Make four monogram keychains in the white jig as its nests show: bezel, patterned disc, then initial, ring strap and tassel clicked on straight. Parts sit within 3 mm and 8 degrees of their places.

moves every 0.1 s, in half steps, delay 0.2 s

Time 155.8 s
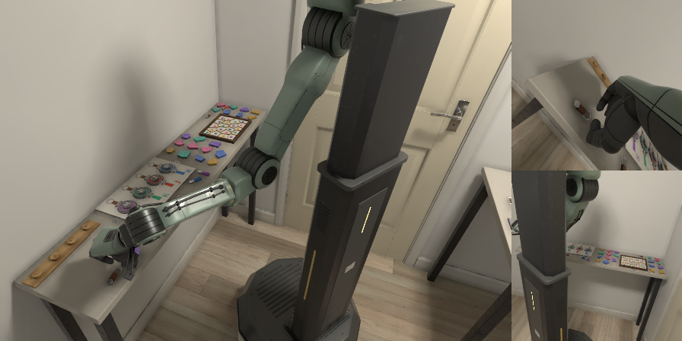C537 R409687390499597525402495518010t522535628i523578630m507552589r487548580e505632432

R489528474
R495524489498498501500
hold
R501502502
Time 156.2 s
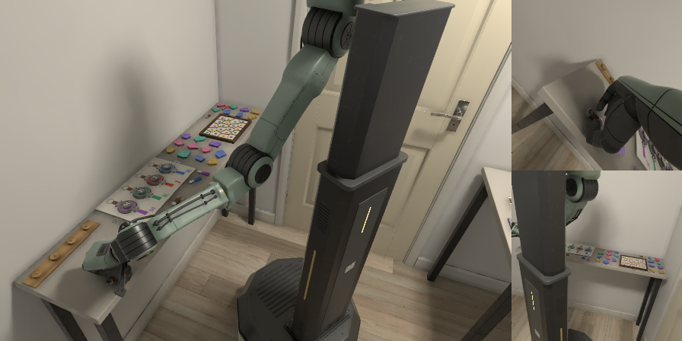C537 R406693384500597525402495518010t522535628i523578630m507552589r487548580e500626427

hold
Rt500501500i500498500
Rt500504500i500495500
hold
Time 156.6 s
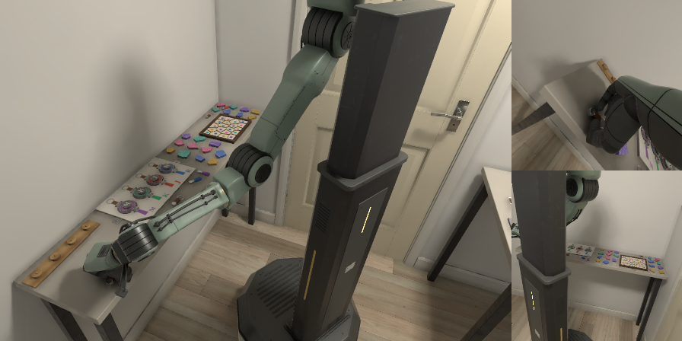C537 R406694384499597525402495517010t522535628i524578630m507552589r487548580e500626427

Rt500503500i501495500
Rt500502500i501495500
Ri501495500
Rt500502500i500495500
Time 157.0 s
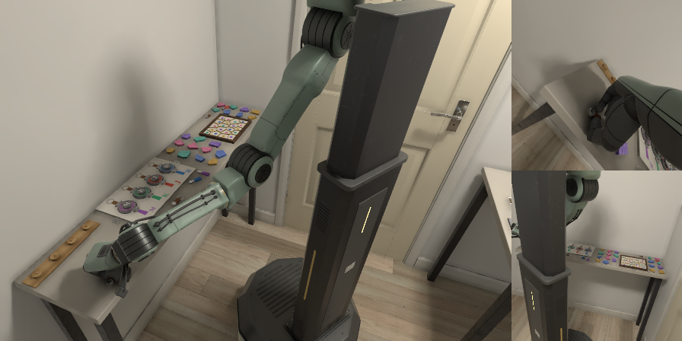C537 R406694384499597525402495517004t522539628i524572631m507552589r487548580e500626427

Rt500500499i500498499r500500499
Rt501504498i501496497m501500497r500500497
Rt501507496i501493495m501500496r500500496
Rt501508496i501492496r500500496
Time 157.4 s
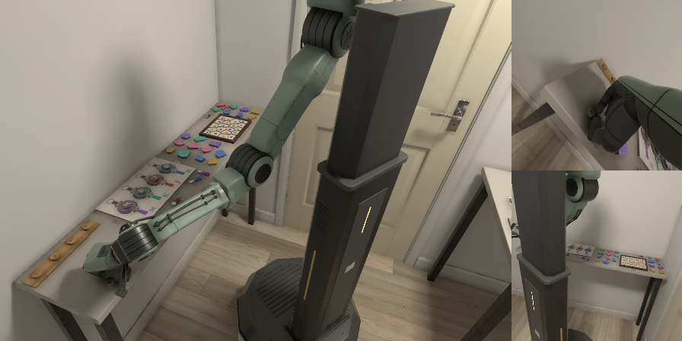C537 R406694384499597525402495517002t522539628i524569631m507552589r487548580e500626427

Rt501510496i502491496m500500496r500500496
Rm500500496r500500497
Rm500500496r500500497
Rm500500496r500501497
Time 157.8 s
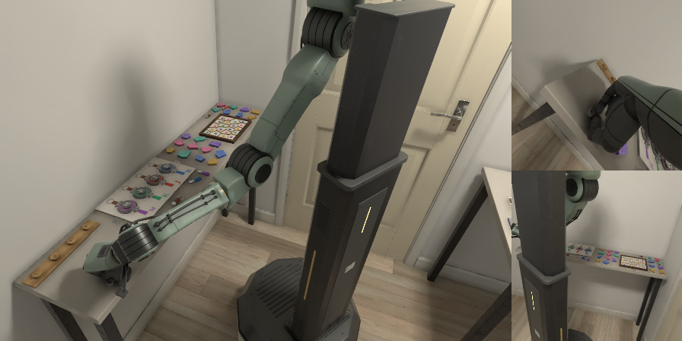C537 R406694384499597525402495517001t522540628i525569631m508552584r487548574e500626427

hold
Rm500500496r500501497
R500500500
R500490500m500501497r500501497
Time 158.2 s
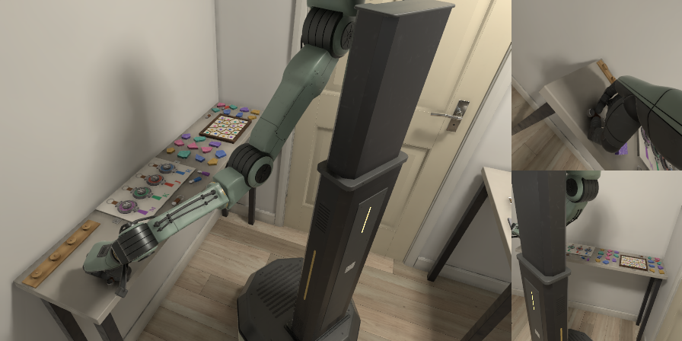C537 R406694384499597525402495517001t522540628i525569631m508552579r487549571e500626427

R499476503
R498456510500496500500
R493446523500488500500m500501500r500501499
R483458551499474498500
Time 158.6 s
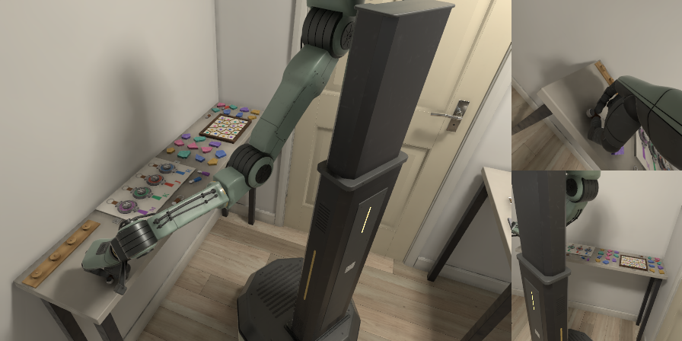C537 R406692384499597525402495517001t522540628i526569631m508553576r487550568e500626427

R476480578500460500500
R470496592500452500500
R469500594500452500500
R472502591500454500500
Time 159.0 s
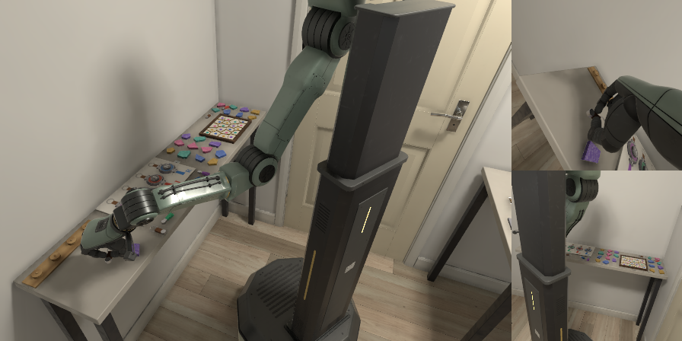C537 R402683397494597524400495493002t522540628i526569631m508554576r487551567e504634438

R474504586500456500500
R473502584500456500500
R473502582500458500500
R473502582500458500500
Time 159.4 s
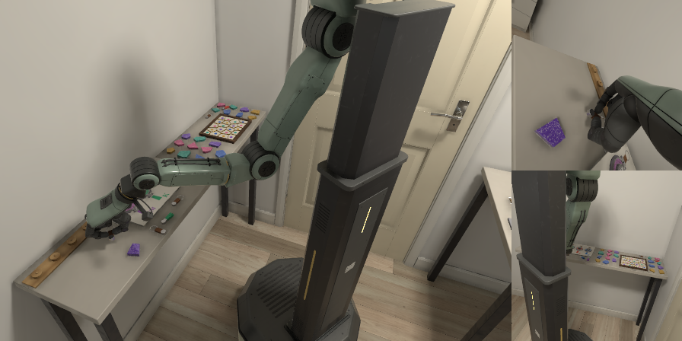C537 R395683416486597520409495460002t522540628i526569631m508554576r487551567e507640453

R474502581500458500500
R474502581500458500500
R473502584500456500500
R472502586500456500500
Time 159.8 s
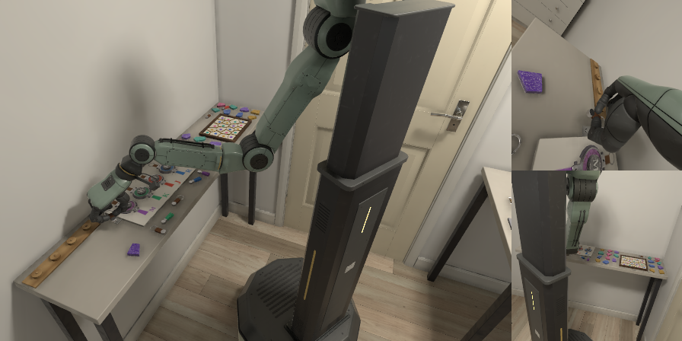C537 R389684434480597515426495433002t522540628i526569631m508554576r487551567e504640463

R473506582500458500500
R475514572500462500500
R481518552500472500500
R492524526500486500500
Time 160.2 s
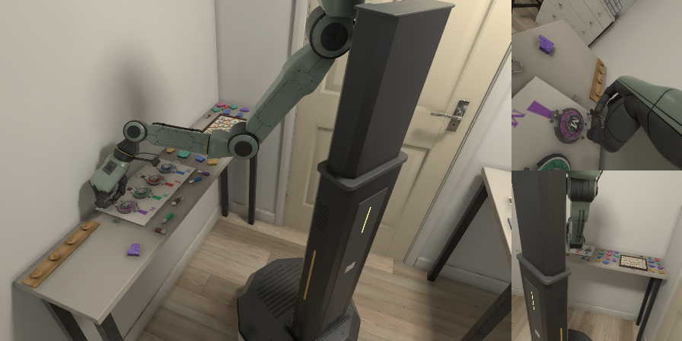C537 R383685451476597507451495413002t522540628i526569631m508554576r487551567e494635473

R501520506
R502508499
hold
R500500500
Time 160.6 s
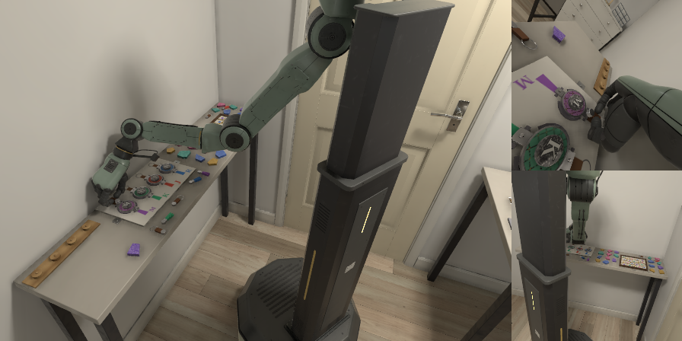C537 R381689457476597505460494409002t522540628i526569631m508554576r487551567e488631477

hold
hold
Rt503509496
hold
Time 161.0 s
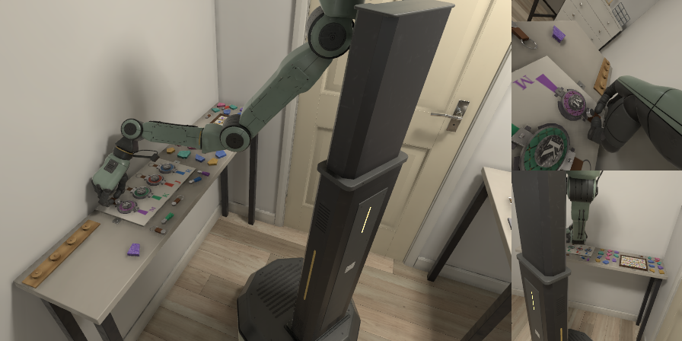C537 R381689457476597505460495409002t522540628i526569631m508554576r487551567e488631477

hold
R502506499500502500500
R502510499500504500500t501507497i501493496
Rt500502499i500498499
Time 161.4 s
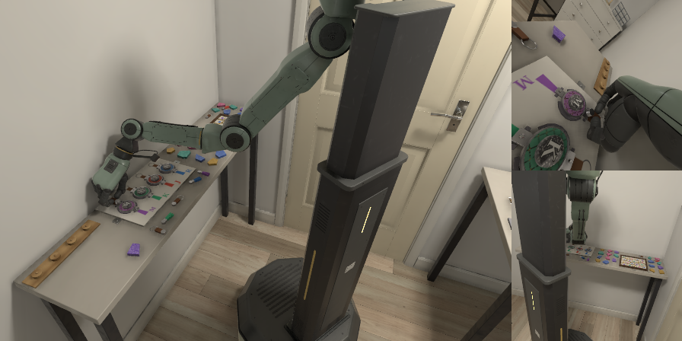C537 R381689456476597505459495409002t523540629i526569631m508554576r487551567e488631477

R502502499t500499500i500501500
hold
Rt500498500i500501500
Ri500502500
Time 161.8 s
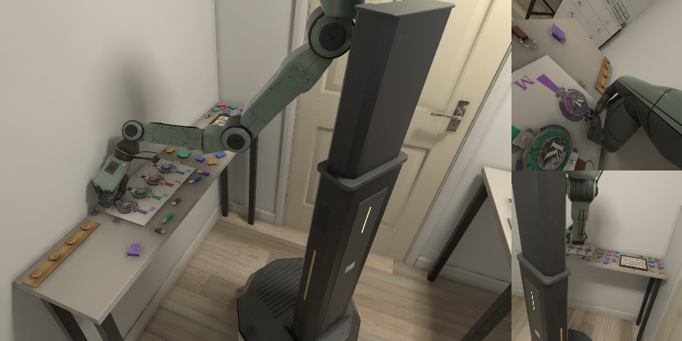C537 R381690456476597505458495409003t523540628i526569631m508554576r487551567e489631477

Rt501496500i500504500
Rt500494500i499508500m500499504r500499504
Rt499496500i498506500m500500507r500497507
Rt499500500m500500507r500497508
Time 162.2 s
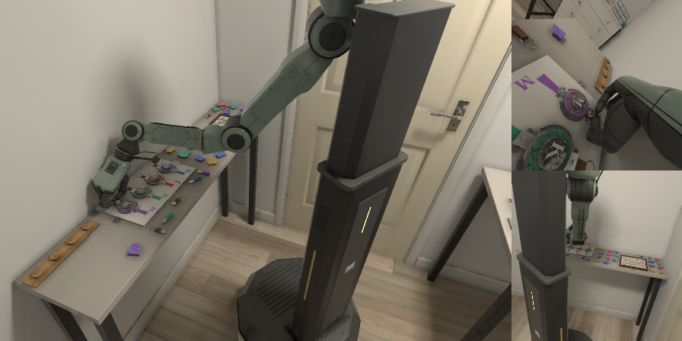C537 R381691456476597505458495409008t524537628i526572631m508554576r487551567e489631477

Rm500500507r500499507
Rm500499506r500500505
Rm500499505r500500504
hold
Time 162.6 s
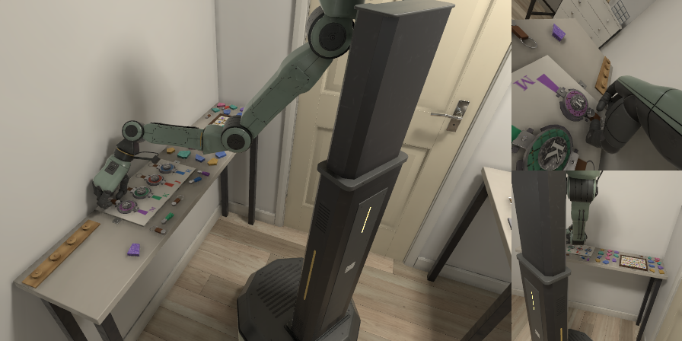C537 R381691456476597505458495409011t523535628i524577631m508553586r487548577e489631477

hold
R501490502
R502478499
R516468491
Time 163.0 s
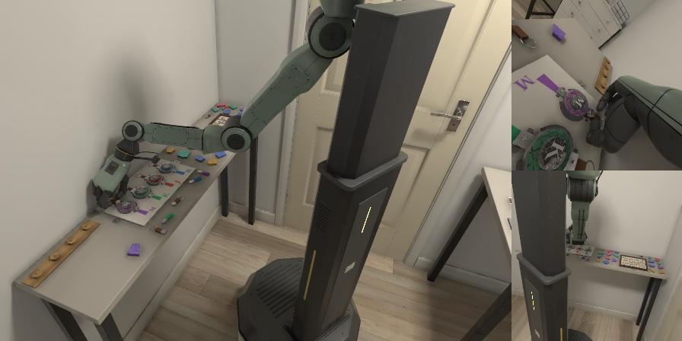C537 R381690456476597505458495409010t523535628i524577631m508553589r487548580e489631477

R532464479502500499500
R556478464
R574496454504500498500
R583508450503498497500
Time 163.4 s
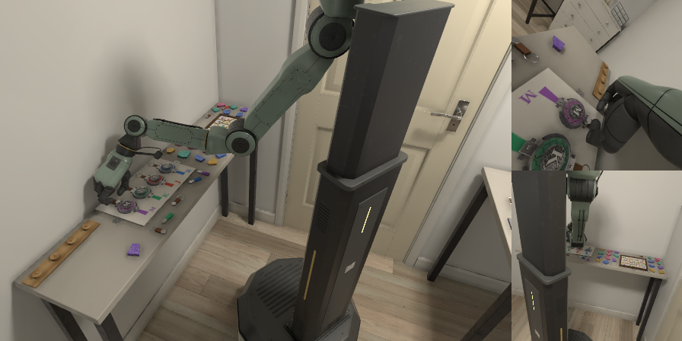C537 R386683453476597506458495409010t523535628i524577631m508553589r487548580e493634476

R580508449503498497500
R580508449
R579508450502498499500
R571508458502498499500
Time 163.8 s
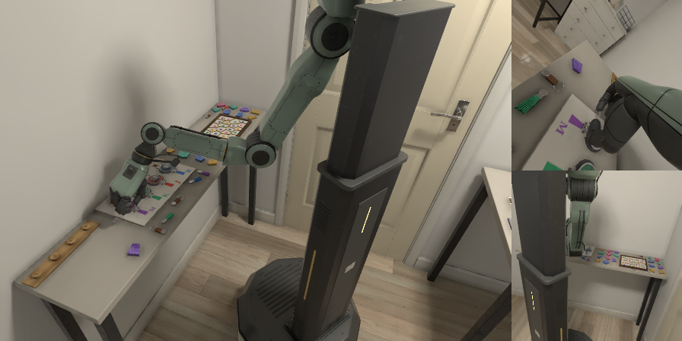C537 R404685443477597508459498409010t523535628i524577631m508553589r487548580e508642472

R558506463501498497500
R542504475501498497500
R524502485
R510502493
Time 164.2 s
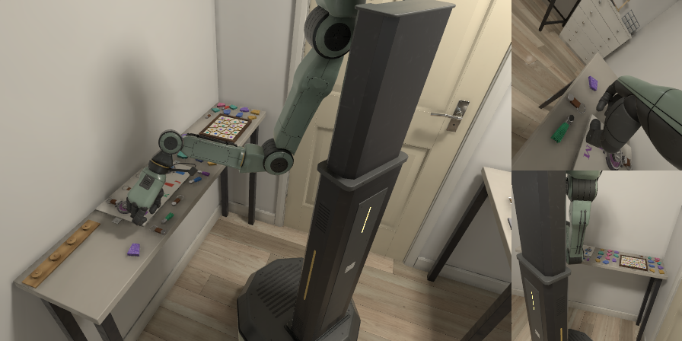C537 R419686434477597509460499408010t523535628i524577631m508553589r487548580e521647469

hold
hold
R500500500
hold
hold
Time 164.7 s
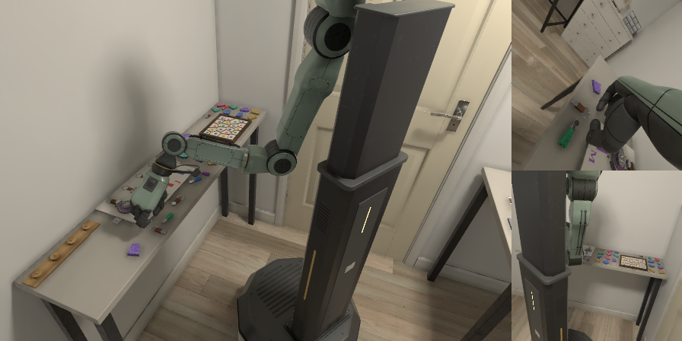C537 R421686432478597509460500408010t523535628i524577631m508553589r487548580e524648469

R505504496
R511508491
R519512483
R523516479
R523520479
R522524481
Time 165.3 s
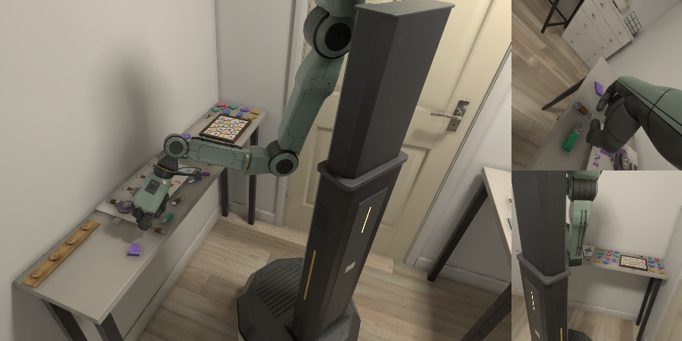C537 R423688430478597509460500408010t523535628i524577631m508553589r487548580e526649469

R513522490
R503518497
R499510498500500500500
hold
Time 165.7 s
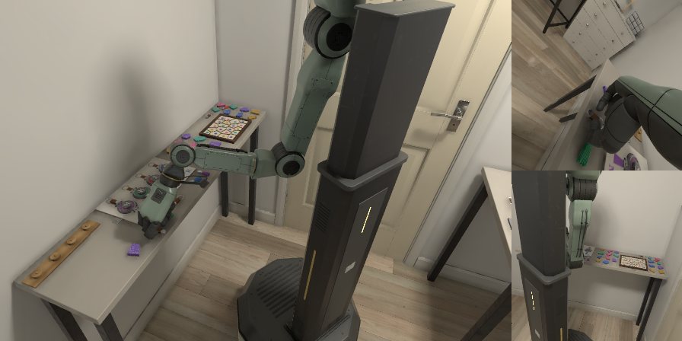C537 R427692427478597510460500408010t523535628i524577631m508553589r487548580e531649469

hold
Rt500501500i500498499
Rt500504501i501495500
Rt500504500
Ri500495500
